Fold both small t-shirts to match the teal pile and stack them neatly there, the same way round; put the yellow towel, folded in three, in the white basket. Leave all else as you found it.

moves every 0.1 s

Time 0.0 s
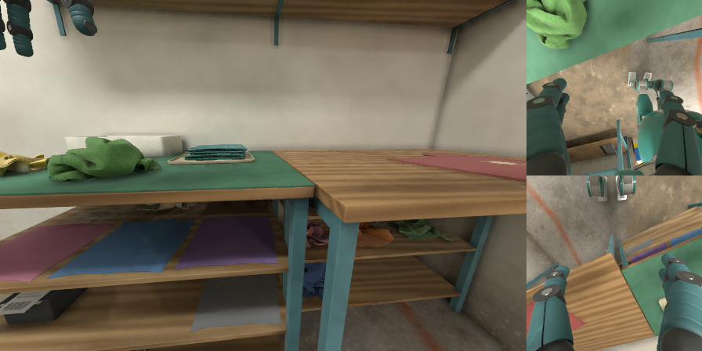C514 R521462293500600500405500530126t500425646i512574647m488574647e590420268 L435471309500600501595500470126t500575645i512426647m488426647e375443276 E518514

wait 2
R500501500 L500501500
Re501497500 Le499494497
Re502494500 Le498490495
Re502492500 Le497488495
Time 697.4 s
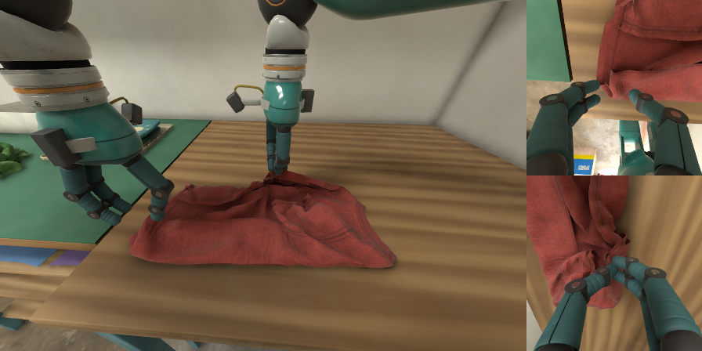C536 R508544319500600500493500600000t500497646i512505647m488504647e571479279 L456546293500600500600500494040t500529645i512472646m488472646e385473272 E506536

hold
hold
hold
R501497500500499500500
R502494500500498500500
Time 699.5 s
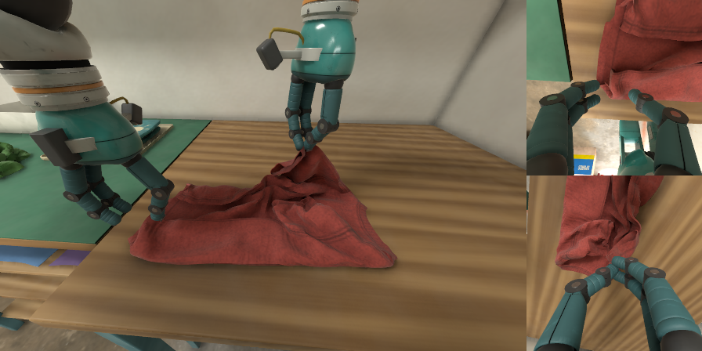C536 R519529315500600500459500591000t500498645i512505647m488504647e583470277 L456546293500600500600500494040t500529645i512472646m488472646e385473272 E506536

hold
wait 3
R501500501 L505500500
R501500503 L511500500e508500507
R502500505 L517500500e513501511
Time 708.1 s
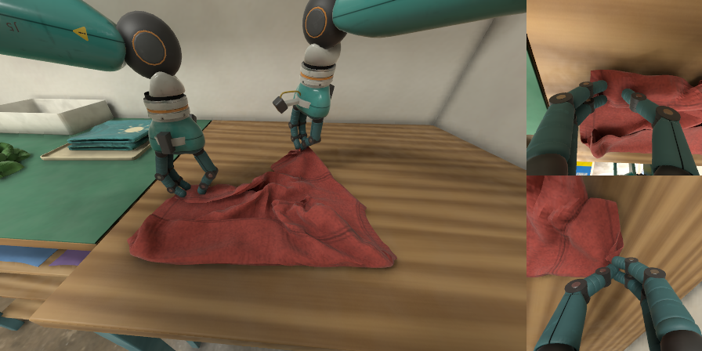C536 R526547350502597524459479589000t500498645i512505647m488504647e572479279 L464557319500600500600500494020t500519645i512482646m488482646e402481282 E506536

R504504502 L491501501t500500501
R504504501 L490501501i500498501m500499501
R504504502 L490501501
R504504502 L490501501
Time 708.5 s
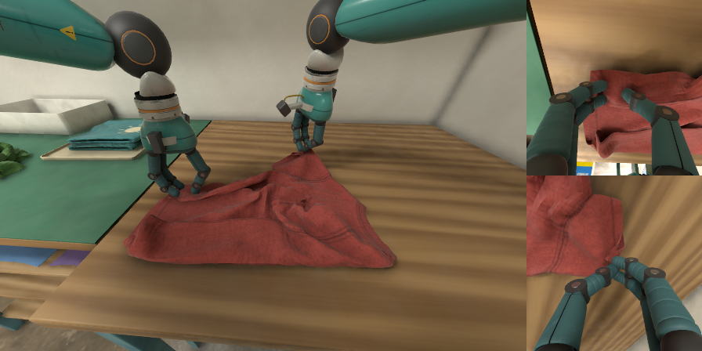C536 R528549351502597524459479589000t500498645i512505647m488504647e573480279 L460557320500600500600500494020t500519646i512482647m488482647e399481281 E506536

R503504502e502498500 L491501501
R503503502e502498500 L492501501e495496498
R503502502e502500499 L492501501t500500499e496496498
R503502501 L494501501i500498501e497497498
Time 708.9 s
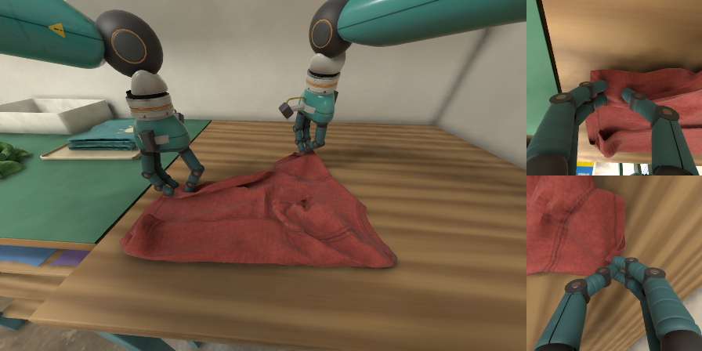C536 R529550351502597524459479589000t500498645i512505647m488504647e573480279 L457557320500600500600500493020t500519646i512482647m488483647e397479280 E506536

L496502500m500498500
R500501500 L497501500
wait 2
Lt500499500
hold
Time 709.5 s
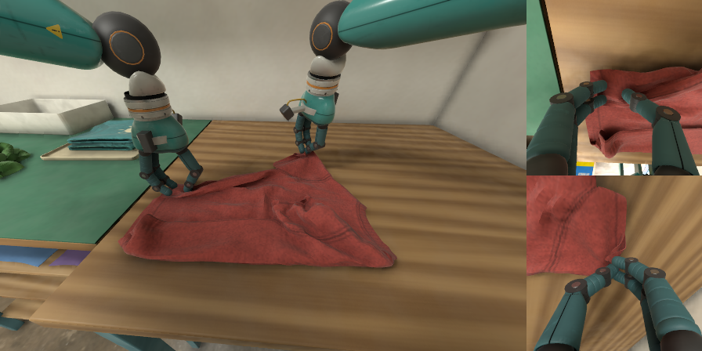C536 R529550351502597524459479589000t500498645i512505647m488504647e573480279 L457557320500600500600500494020t500519645i512482647m488482647e397479280 E506536

R500497498
R499493495499500500500
R499489492498500500500
R498486489497500501500
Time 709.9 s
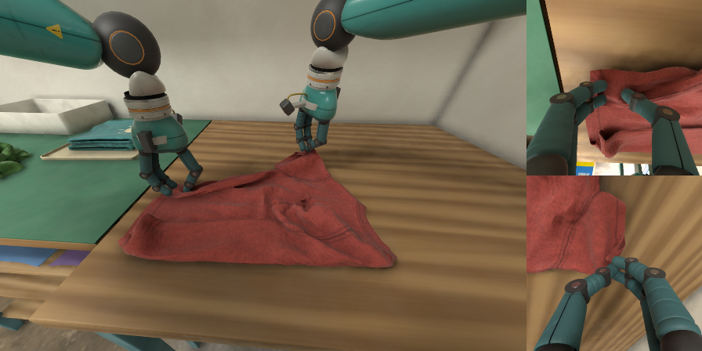C536 R529547349502598522459481589000t500498645i512505647m488504647e574479279 L457557320500600500600500494020t500519645i512482647m488482647e397479280 E506536

R498484485496500501500
R497482482496500500500
R497481481496500500500
R497482480496500500500
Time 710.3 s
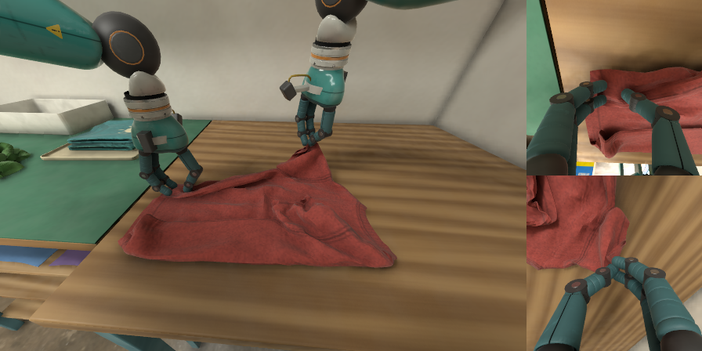C536 R528539341501599517459485590000t500498645i512505647m488504647e579475278 L457557320500600500600500494020t500519645i512482647m488482647e397479280 E506536

R497483480495499500500
R496484479494498500500 Lt500500501
R496484478494498500500
R496484477494498500500e507489499 Li500498500
